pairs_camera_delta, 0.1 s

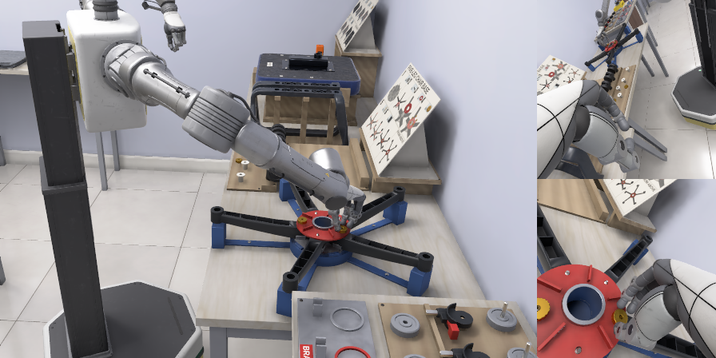R 194 119 1394, -3 89 46, 72 -30 63, 21, tips 16 33 133, 26 69 136, 6 71 136, -11 46 60. L -379 -515 2118, -4 89 46, -54 -40 74, 4, tips 17 -36 122, 19 -66 124, 7 -47 80, -11 -43 71. Base. Camera 1620, 4 -89 -46

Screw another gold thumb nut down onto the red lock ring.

R: position x=-5 y=-35 z=+6 rotation rx=+0.2 ry=-3.2 rz=-1.6 grip=+11 thumb thumb_x=-1 thumb_y=-6 thumb_z=+0 index index_x=+0 index_y=+7 index_z=-1 middle middle_x=+0 middle_y=+5 middle_z=-1 ring ring_x=+0 ring_y=-1 ring_z=+4 | L: position x=+0 y=+0 z=+0 rotation rx=-0.1 ry=+0.0 rz=-0.1 grip=-1 thumb thumb_x=+0 thumb_y=+0 thumb_z=+0 index index_x=+0 index_y=+0 index_z=+0 middle middle_x=+0 middle_y=+0 middle_z=+0 ring ring_x=+0 ring_y=+0 ring_z=+0 | base forward=+0 left=+0 turn_left=+0.0
